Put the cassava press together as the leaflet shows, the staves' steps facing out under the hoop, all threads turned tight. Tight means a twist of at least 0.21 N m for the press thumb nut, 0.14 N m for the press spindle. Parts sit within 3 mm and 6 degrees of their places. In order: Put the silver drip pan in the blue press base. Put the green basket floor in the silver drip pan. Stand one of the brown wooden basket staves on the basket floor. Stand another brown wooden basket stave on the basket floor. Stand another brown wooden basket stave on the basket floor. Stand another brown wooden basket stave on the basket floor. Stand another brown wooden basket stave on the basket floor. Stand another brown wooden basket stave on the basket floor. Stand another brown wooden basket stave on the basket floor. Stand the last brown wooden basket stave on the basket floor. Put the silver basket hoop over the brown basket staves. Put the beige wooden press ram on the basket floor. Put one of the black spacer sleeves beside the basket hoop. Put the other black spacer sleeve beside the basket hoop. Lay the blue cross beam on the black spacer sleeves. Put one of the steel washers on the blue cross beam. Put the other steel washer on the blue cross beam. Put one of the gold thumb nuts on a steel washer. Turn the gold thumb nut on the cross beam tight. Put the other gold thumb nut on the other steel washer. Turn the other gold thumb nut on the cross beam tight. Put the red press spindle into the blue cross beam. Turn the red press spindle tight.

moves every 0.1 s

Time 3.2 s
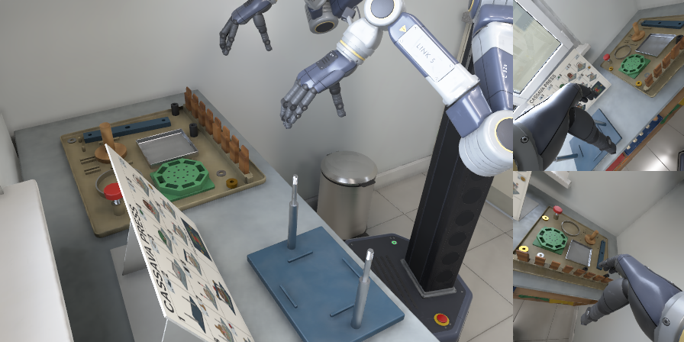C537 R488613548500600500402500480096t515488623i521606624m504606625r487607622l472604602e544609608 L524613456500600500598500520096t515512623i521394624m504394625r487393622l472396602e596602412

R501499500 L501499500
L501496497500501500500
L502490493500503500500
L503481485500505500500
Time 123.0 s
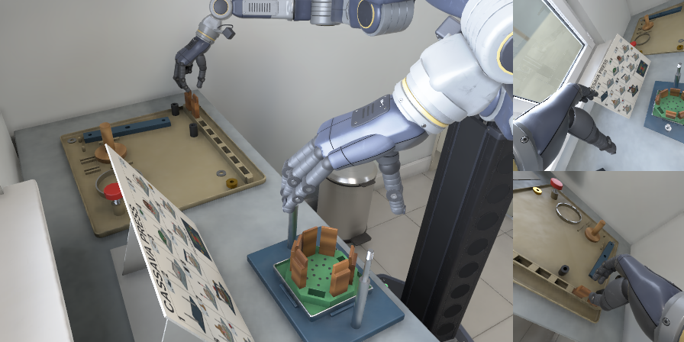C537 R446648565500600500413500451025t515527625i524567625m507566626r490540566l478539559e545599586 L521583353500600500598500478096t515512623i521394624m504394625r487393622l472396602e599587342

R500509501
R501502500
R501500500500501500500
hold
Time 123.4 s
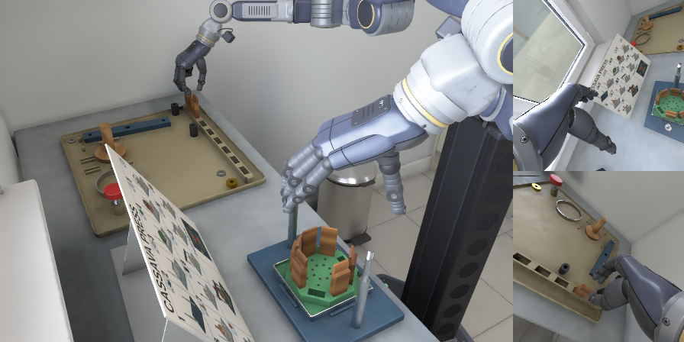C537 R446651565500600500413500451025t515527625i524567625m507566626r490540566l478539559e545600586 L521582352500600500598500478096t515512623i521394624m504394625r487393622l472396602e599587342

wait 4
R502499499
hold
R501499499
hold
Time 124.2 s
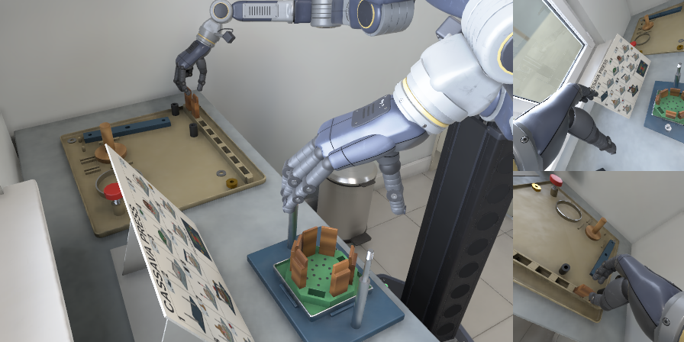C537 R446651565500600500413500452025t515527625i524567625m507566626r490540566l478539559e545600586 L521582353500600500598500478096t515512623i521394624m504394625r487393622l472396602e599587342

hold
R501505500
R502512500500501500500
R502518499500502500500
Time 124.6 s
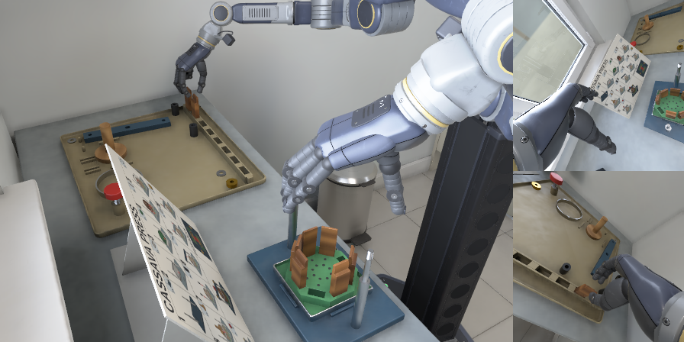C537 R446653565500600500412500452025t515527625i524567625m507566626r490540566l478539559e545602585 L521582352500600500598500478096t515512623i521394624m504394625r487393622l472396602e599587342

R501520499t500505500i500496500m500495500
R501518500t500506500i500495500m500494500
R501514500t500506500i500495500m500494500e500504498
R502508500t500506500i500495500m500494500
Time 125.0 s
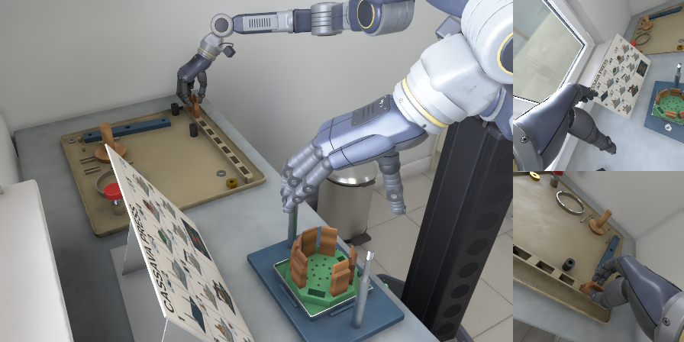C537 R447661564500600500412500453014t515532625i524562625m507561626r490540566l478539559e545605584 L521582353500600500598500478096t515512623i521394624m504394625r487393622l472396602e599587342

Rt500505500i500495500m500494500
R501499500t500501499i500495500m499499499
Rt500506498i500498499m499496498
Rt501513496i499497498m499494497r500501498l501500499
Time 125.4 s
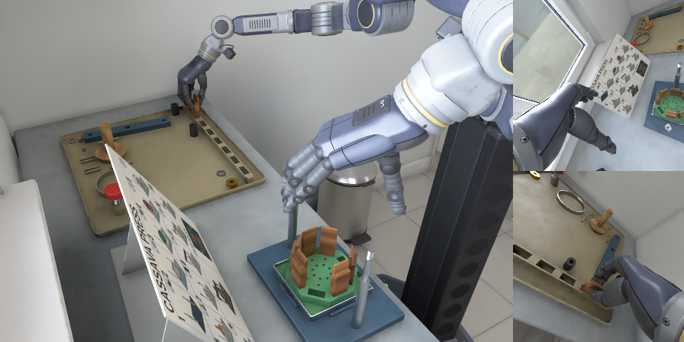C537 R447662564500600500412500453012t515532625i524559626m506559626r490540566l478539559e545605584 L521582352500600500598500478096t515512623i521394624m504394625r487393622l472396602e599587342

Rt502518494i498495497m500491496r500500497l501500497
Rt502518494i498493498r500500497
Rm499491496r500500497l500500497
R501498500r500500497
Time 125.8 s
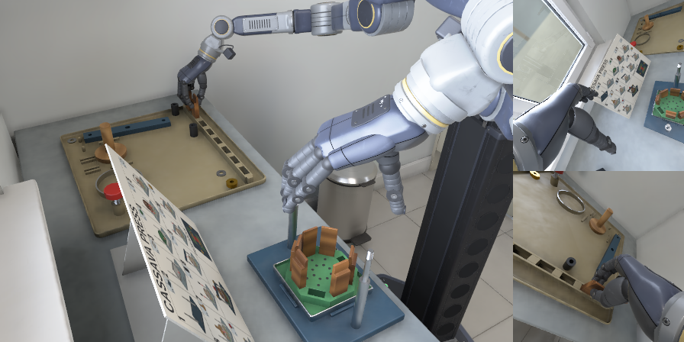C537 R447662564500600500412500453009t515535624i523559625m507559626r490540562l479540556e545605584 L521582353500600500598500478096t515512623i521394624m504394625r487393622l472396602e599587342

R501491500r500500497l500500498
R502481499r500500497l501501498
R505471491500499500500
R509464481500498500500i499493497r500501497l500501498e503482507
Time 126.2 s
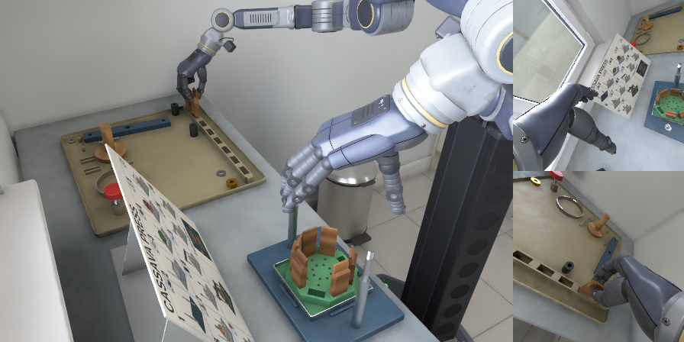C537 R447655563500600500412500452009t515535624i523559626m506559626r490540559l479540554e546602585 L521582353500600500598500478096t515512623i521394624m504394625r487393622l472396602e599587342

R514461469500496500500e504481507
R518461460500495500500e504481506
R519461455500494500500t501517494m500491496r499501499l500501499e501480505
R520462455500494500500e496479503
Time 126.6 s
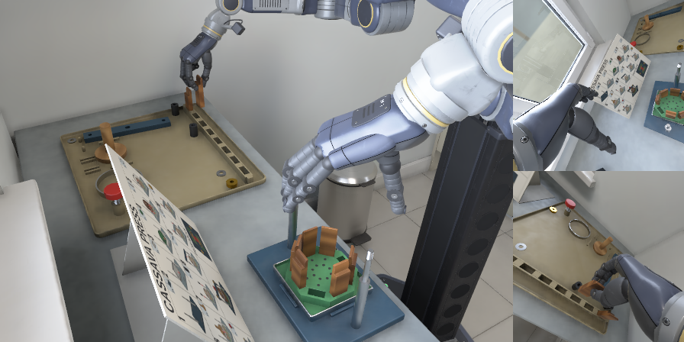C537 R454638546499600501416500446009t515535624i523559625m506559626r490541557l479541552e548594588 L521582353500600500598500478096t515512623i521394624m504394625r487393622l472396602e599587342

R520462456499494500500e495479502
R520462456499494499500r500502499l500500499e491479500
R519461456499494499500e487479498
R519462456500494500500e484476496
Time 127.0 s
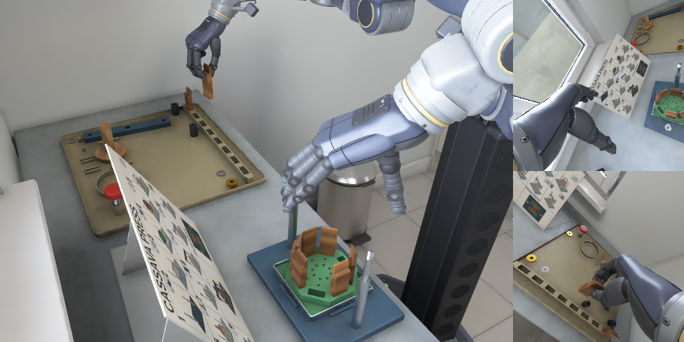C537 R463621527500600500421500439009t515535624i523559625m506559626r490543556l478542551e544584589 L521582353500600500598500478096t515512623i521394624m504394625r487393622l472396602e599586342

R520464455500494500500e483475494
R521465453499494500500e480475491
R521470451499494500500e476478488
R522475449500493499500e473477485
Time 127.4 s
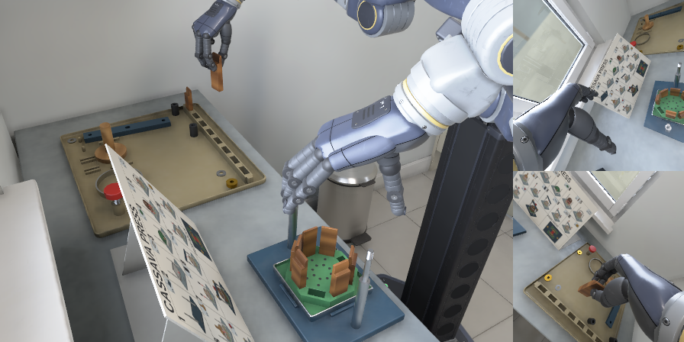C537 R472606506499600500427500432009t515535624i523559625m506559626r490543556l478542551e536573585 L521583352500600500598500478096t515512623i521394624m504394625r487393622l472396602e599587342

R523481448500493499500e471477481
R524488446499493500500e467490477
R525493445499493500500e460505472
R525497445500493500500e456509465
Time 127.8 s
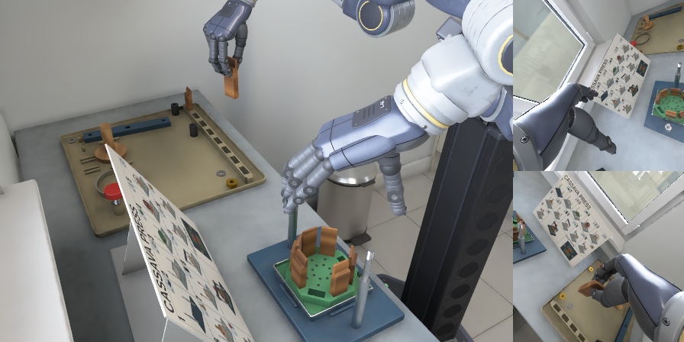C537 R482600482500600500434500424009t515535624i523559625m506559626r490543556l478542551e521568575 L521583352500600500598500478096t515512623i521394624m504394625r487393622l472396602e599587342

R524500444500493500500
R524500444499492500500e462502455
R525499445499492500500e466501451
R525499445499493500500
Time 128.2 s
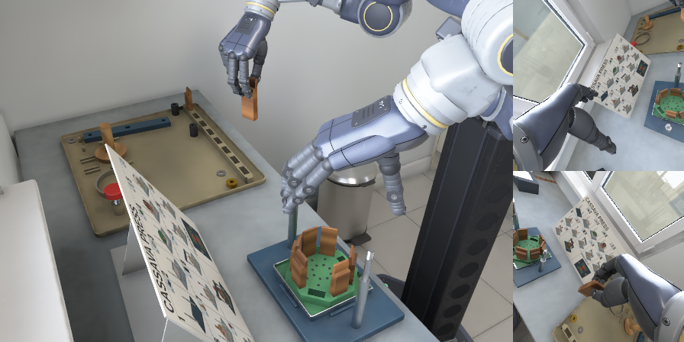C537 R493600457500600500444500417009t515535624i523559625m506559626r490543556l478542551e504568555 L521583352500600500598500478096t515512623i521394624m504394625r487393622l472396602e599587342

R525500445500493501500
R525500445500493501500e482488444
R525499445499493500500e487491444
R525499445499493500500e492493443
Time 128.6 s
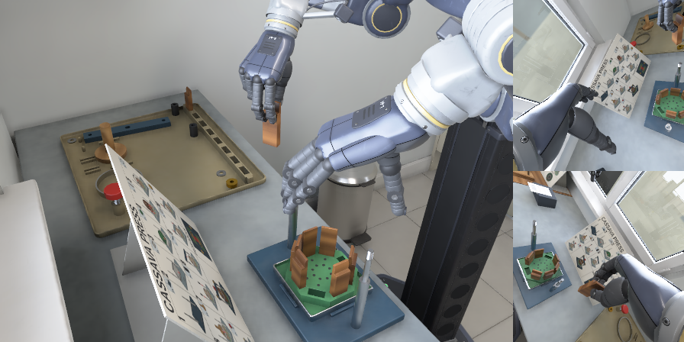C537 R502600435500600501452500413009t515535624i523559625m506559626r490543556l478542551e496564530 L521583352500600500598500478096t515512623i521394624m504394625r487393622l472396602e599587342

R524499445499492500500e497494442
R524499445499492500500e501497443
R524502446499493500500e505501444
R524507447499493500500e509504446
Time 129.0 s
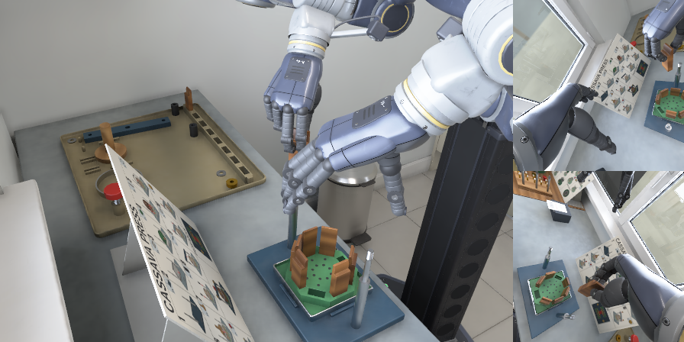C537 R514601407500600501463501407009t515535624i523559625m506559626r490543556l478542551e497562505 L521583352500600500598500478096t515512623i521394624m504394625r487393622l472396602e599587342

R522520452499494501500
R518534460499495501500t500516495
R511547475499496500500e505525475
R505556488e501528488
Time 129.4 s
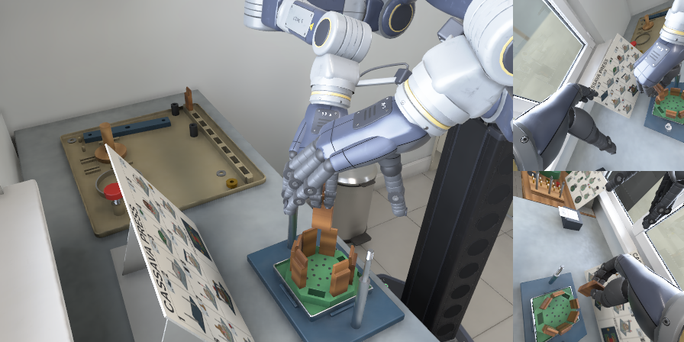C537 R522614389500600501471501404009t514535625i523559625m506559626r490543556l478542551e501569487 L521583352500600500598500478096t515512623i521394624m504394625r487393622l472396602e599587342

R501560497e499532495
R501559501e499530498
R501550503
R500539502
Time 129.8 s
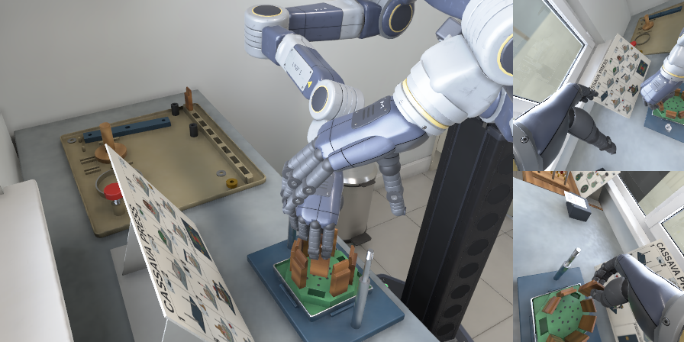C537 R523639387500600500471500404009t514535625i523559625m506559626r490543556l478542551e501581486 L521583352500600500598500478096t515512623i521394624m504394625r487393622l472396602e599587342

R500528502
R501520502
R500510502
hold
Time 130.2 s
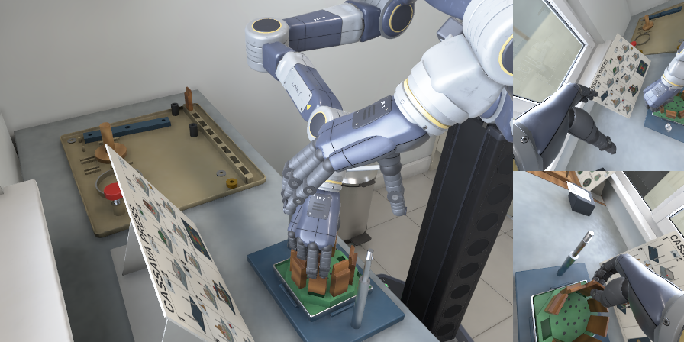C537 R523649388500600500471500404009t514535625i523559625m506559626r490543556l478542551e501587486 L521583352500600500598500478096t515512623i521394624m504394625r487393622l472396602e599587342

hold
R501499501
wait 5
R501499502
R501499503
hold
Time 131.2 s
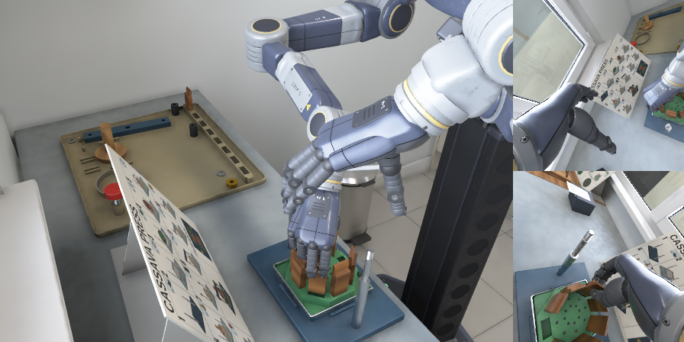C537 R523649388500600500471500404009t514535625i523559625m506559626r490543556l478542551e501587486 L521583352500600500598500478096t515512623i521394624m504394625r487393622l472396602e599587342

hold
hold
R501501501500498501500e500498500
R501504502e500498500
R501505502500498501500
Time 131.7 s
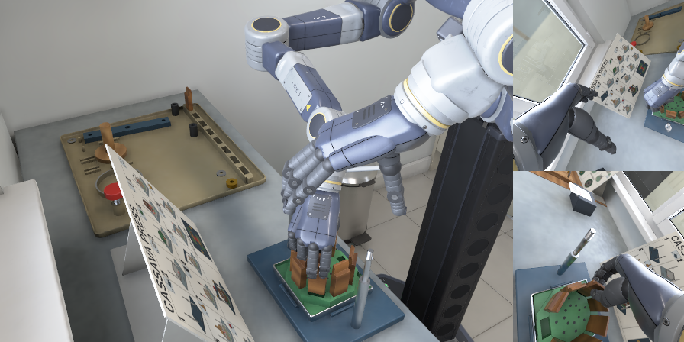C537 R523649388499600500473500404009t514535625i523559625m506559626r490543556l478542551e501587486 L521583352500600500598500478096t515512623i521394624m504394625r487393622l472396602e599586342

R501506502
R501506501
R501507501
R501508502
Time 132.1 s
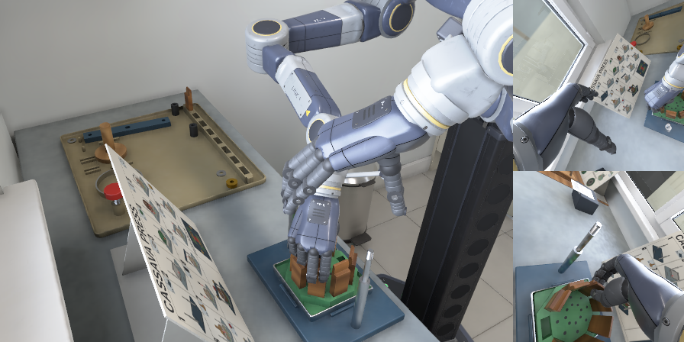C537 R523653388499600500474500403009t514535625i523559625m506559626r490543556l478542551e501588486 L521583352500600500598500478096t515512623i521394624m504394625r487393622l472396602e599587342

R501508502
hold
R501501501
hold
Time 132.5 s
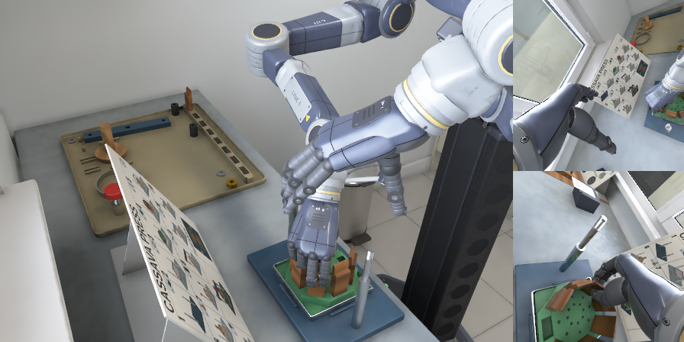C537 R523655388499600500474500403009t514535625i523559625m506559626r490543556l478542551e501590486 L521583352500600500598500478096t515512623i521394624m504394625r487393622l472396602e599587342

hold
hold
Rt500509497i500497499m500495498
R500500501t499500500i500499500m500499500
Rt500498500i500502500m500501500
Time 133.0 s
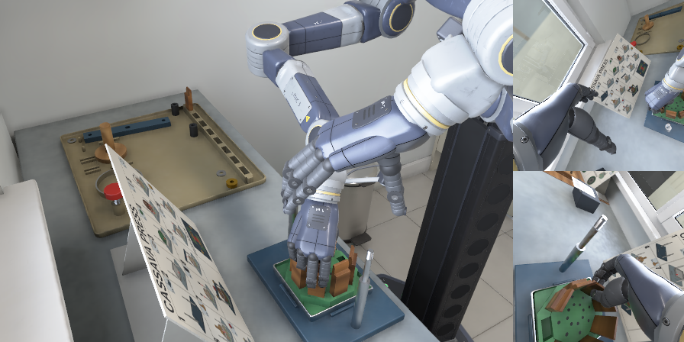C537 R523655388499600500474500403010t514534625i524560625m506559626r490543556l478542551e501590486 L521583352500600500598500478096t515512623i521394624m504394625r487393622l472396602e599587342

R501500502t500498500i500503500m500503500
Rt500497500i500504500m500504500
R500498502t500495499i500505500m500506499r500499502l500499501
R501491501i500502500m500504499r500497504l501497503
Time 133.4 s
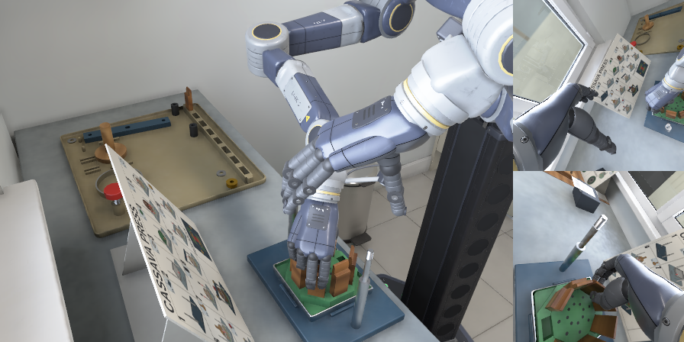C537 R523655388499600500474500404020t514529624i523565625m506565626r490542557l478541551e501590486 L521583352500600500598500478096t515512623i521394624m504394625r487393622l472396602e599587342

R500482502t501498499i500501500r500499505l501498505
R493474507t501500500r500499503e495484507
R483471514500501501500t501499500i500502500m500501500r500501504l500500502
R469475524500502501500l500501503
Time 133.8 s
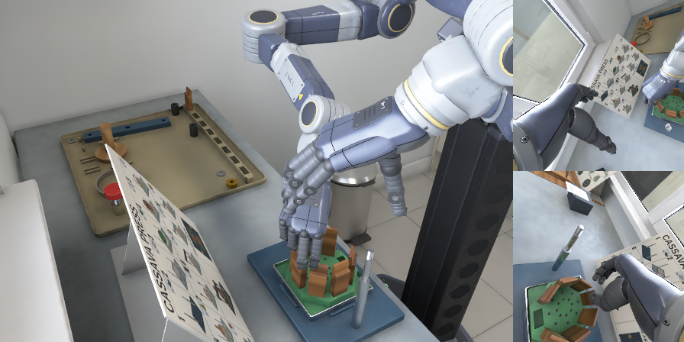C537 R517644392498600500473499404023t515528624i523566625m506566625r490541562l478539556e499584490 L521583352500600500598500478096t515512623i521394624m504394625r487393622l472396602e599587342

R460482534500502502500r500500503
R460488544501502502500l500500502e489492545
R465492551501502502500l500500501e491490551
R472496555501502502500r500499501e495492554
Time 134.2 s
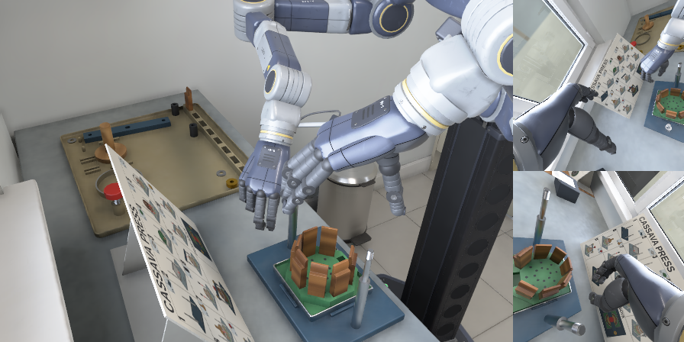C537 R500640412495600501470499405024t515527624i523567625m506567625r490541564l478540558e494580510 L521583352500600500598500478096t515512623i521394624m504394625r487393622l472396602e599587342

R477499558501502502500l501500501e500497555
R479498559501503502500r500499501e505497556
R479500559502503502500r500500501e510496556
R478500559502502502500l500499501e515496556
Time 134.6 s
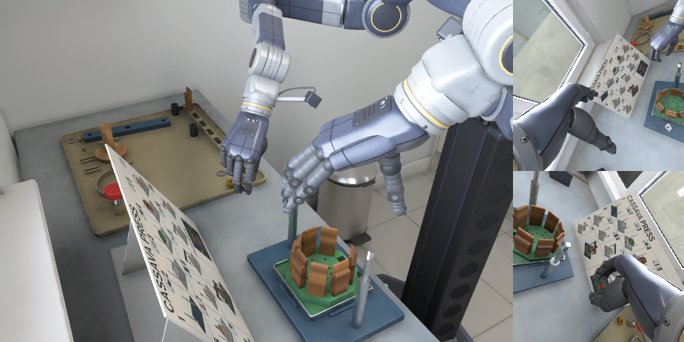C537 R490639438491600503466499406024t515527624i523567625m506567625r490540566l479540559e496578536 L521583352500600500598500478096t515512623i521394624m504394625r487393622l472396602e599587342

R478500559501502502500e520495555
R478499559501502502500e524496550
R479500559502503502500e527496547
R479500559501503502500e531499544
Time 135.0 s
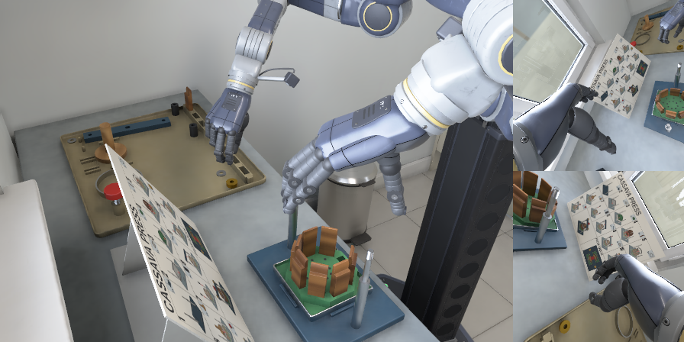C537 R479639463488599505462500407024t515527624i523567625m506567625r490540566l479539560e506577559 L521583352500600500598500478096t515512623i521394624m504394625r487393622l472396602e599587342

R478499559501502502500e533499540
R478500559501502502500e534501535
R479501559502503502500e534504531
R481502559502502502500e534507527
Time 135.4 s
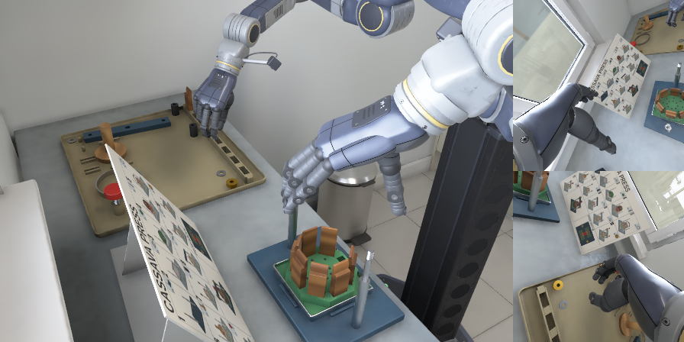C537 R470640486485599506459500409024t515527624i523567625m506567625r490540566l479539560e522577576 L521583352500600500598500478096t515512623i521394624m504394625r487393622l472396602e599587342

R483501560501502502500e533508523
R485503561501502502500e533508520
R486505561502502503500
R487505561502503503500
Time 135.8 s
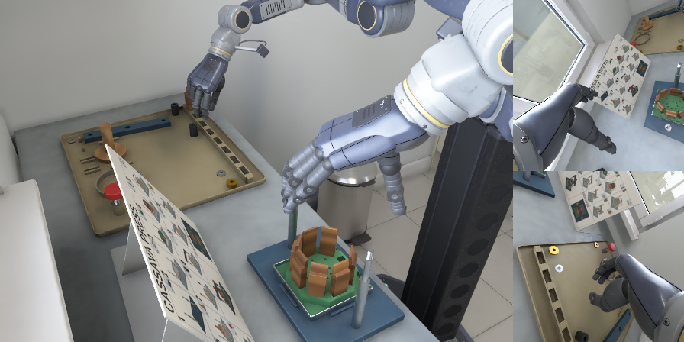C537 R462641516482598509456500410024t515527624i523567625m506567625r490540566l479539560e537582586 L521583352500600500598500478096t515512623i521394624m504394625r487393622l472396602e599587342

R489505561502503502500e527513510
R490505561502502502500e523511507
R490505561501502502500e517511504
R490506561501502502500e512512502
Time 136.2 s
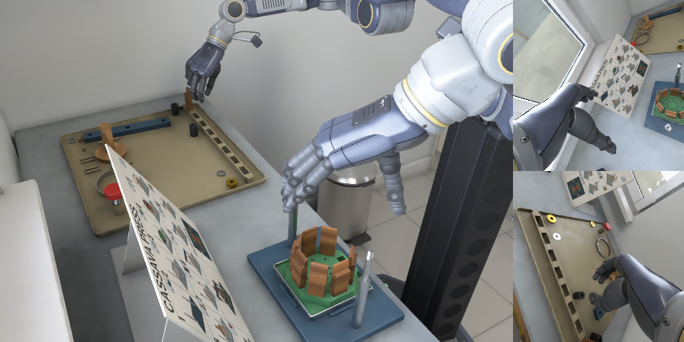C537 R457644544479597511453500412024t515527624i523567625m506567625r490540566l479539560e548588589 L521582352500600500598500478096t515512623i521394624m504394625r487393622l472396602e599587342

R490506558502502502500e509510501
R492506548502502502500e504508500
R494507536e501506499
R497511520
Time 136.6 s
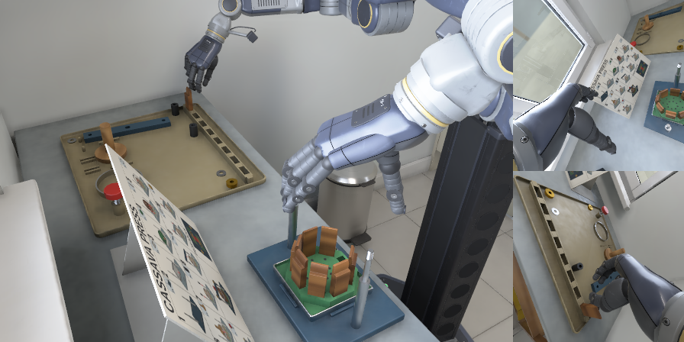C537 R453647563477597513451500413024t515527624i523567625m506567625r490540566l479539560e551592590 L521582353500600500598500478096t515512623i521394624m504394625r487393622l472396602e599587342

R499514507
R501510501
R501503500
hold
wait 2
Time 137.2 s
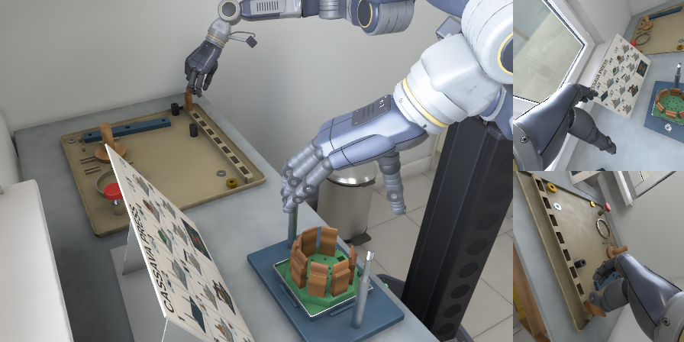C537 R453651564477597513451500413024t515527624i523567625m506567625r490540566l479539560e550595589 L521582353500600500598500478096t515512623i521394624m504394625r487393622l472396602e599587342

hold
hold
R501499499
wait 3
R495497504
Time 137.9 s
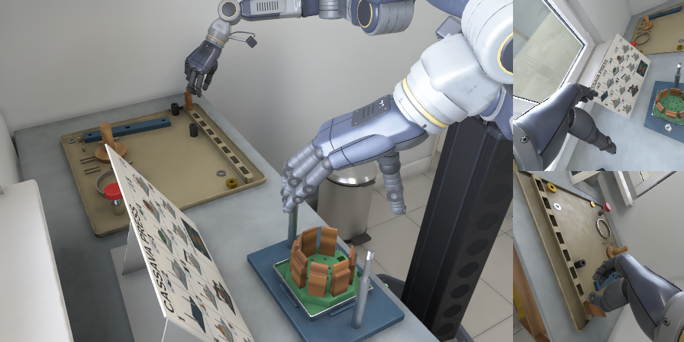C537 R453651563477597513451500413024t515527624i523567625m506567625r490540566l479539560e550594589 L521582353500600500598500478096t515512623i521394624m504394625r487393622l472396602e599587342

R487495508500501500500
R477493514499501500500
R469491518
R471493517499500499500
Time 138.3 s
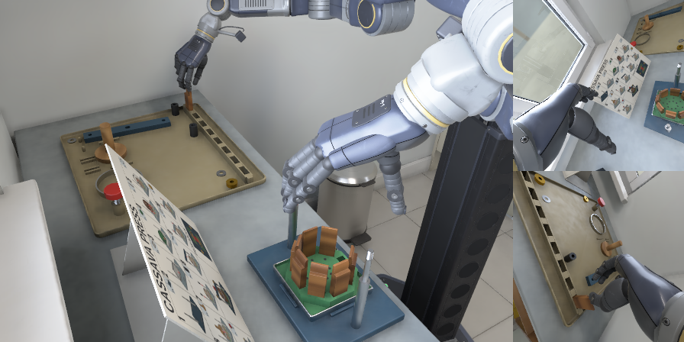C537 R445648568478597512450499413024t515527624i523567625m506567625r490540566l479539560e541594586 L521582352500600500598500478096t515512623i521394624m504394625r487393622l472396602e599587342

R478498513
R488505507e484499492
R497511503
R501508501
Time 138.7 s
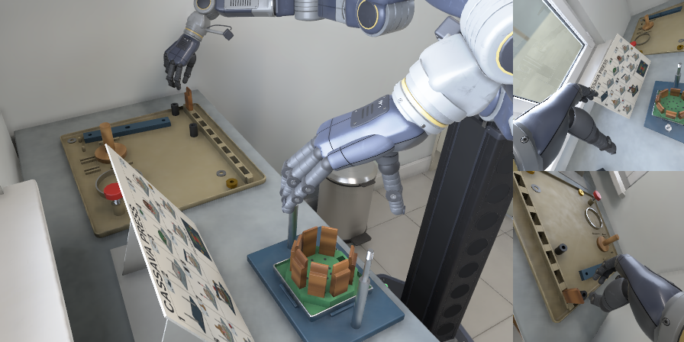C537 R436650573479597511450499413024t515527624i523567625m506567625r490540566l479539560e533594582 L521583353500600500598500478096t515512623i521394624m504394625r487393622l472396602e599587342

hold
hold
hold
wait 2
R501506500
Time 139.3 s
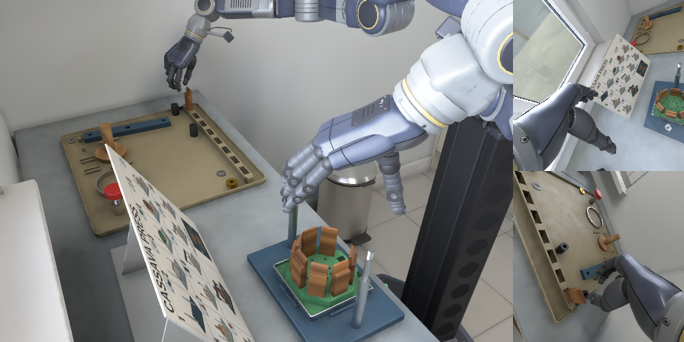C537 R436651573479597512450499413024t515527624i523567625m506567625r490540566l479539560e533594582 L521582353500600500598500478096t515512623i521394624m504394625r487393622l472396602e599587342

R501512501
R500518500
R500520500t500502500i500497500m500496500
R501519500t500503500i500496500m500495500
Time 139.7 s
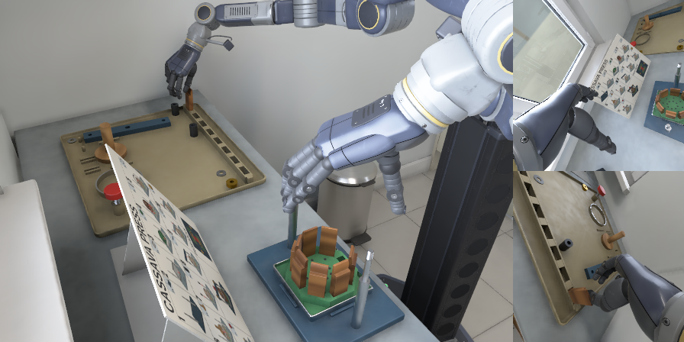C537 R436658573478597512450499413022t514529623i523566625m506566625r490540566l479539560e532598580 L521582352500600500598500478096t515512623i521394624m504394625r487393622l472396602e599587342

R502517501t501502501m500495500
R503512501t503501501i500496500m500495500
Rt503500501i500496500m500495500
Rt503501501i500496500m500495500
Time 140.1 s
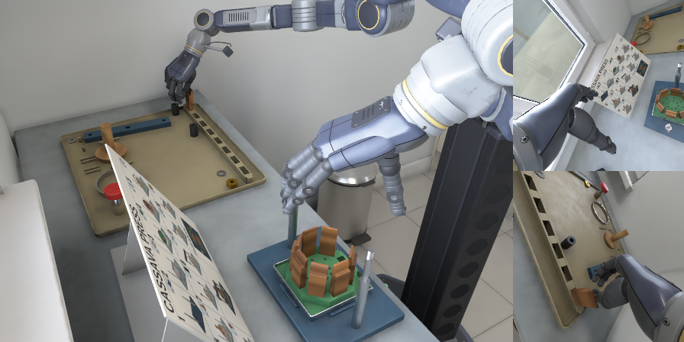C537 R435662572479597512450500413009t512536623i523561625m506559625r490540566l479539560e531600579 L521583352500600500598500478096t515512623i521394624m504394625r487393622l472396602e599587342

Rt503501501i500496500m500495500
Rt503501501i500496500m500495500
Rt503501501i500496500m500495500
Rt502502501i500495500m500496500
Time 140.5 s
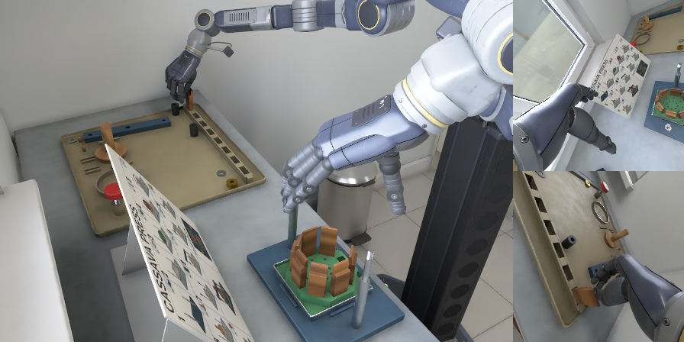C537 R436662573479597512450500413000t513540623i524556625m506553626r490540566l479539560e532601579 L521583352500600500598500478096t515512623i521394624m504394625r487393622l472396602e599587342

Rt502502501i500495500
Rt502503501i500496500
Rt502503499i500498499m500497498l500500499
Rt502509497i499496498m499494497r500500498l501501498
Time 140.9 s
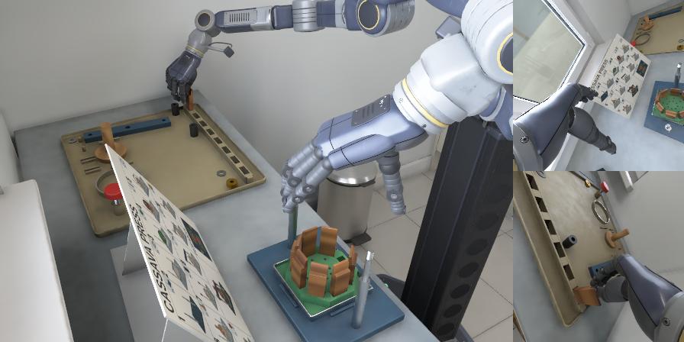C537 R436662573479597512450500413000t514542624i524551625m507552626r490540566l478539559e532601579 L521582353500600500598500478096t515512623i521394624m504394625r487393622l472396602e599587342

Rt503515494i498493497m499492495r500500497l501500497
Rt502507498i499497500m499495498r500500497l501501497
Rt501503499i500499500m500497499r500500497
Rr500500497l500500498
Rt501503499i500499499r500501498l500500498
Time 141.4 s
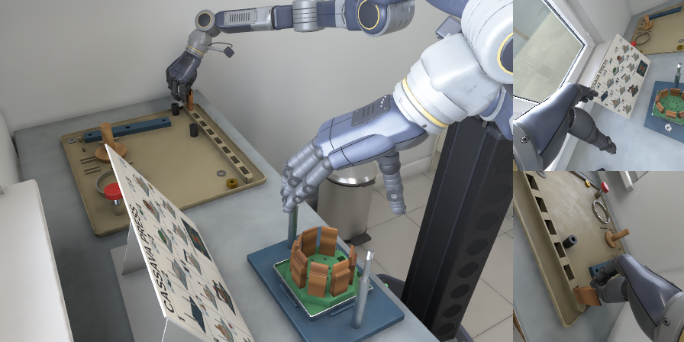C537 R436662573479597512450500413000t514542624i524550625m506551626r490540561l479540555e532601580 L521582353500600500598500478096t515512623i521394624m504394625r487393622l472396602e599587342

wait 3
Rt501503499m499497499
hold
hold
R501491500e500493502
R501481501500501500500m501497498e502489504
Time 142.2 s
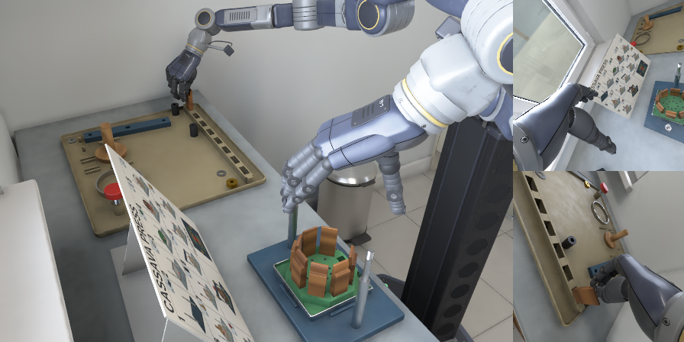C537 R436660573479597512450500414000t514542624i524551625m506551626r490541560l479540555e532600580 L521583353500600500598500478096t515512623i521394624m504394625r487393622l472396602e599587342

R502472501500503500500e505485507
R503470500500507501500e509483510
R504476502500514501500t501499499i500503500m500502499r500500501l500500501
R506485504500519500500t501491500i502511501m500510500r500500502l500500503
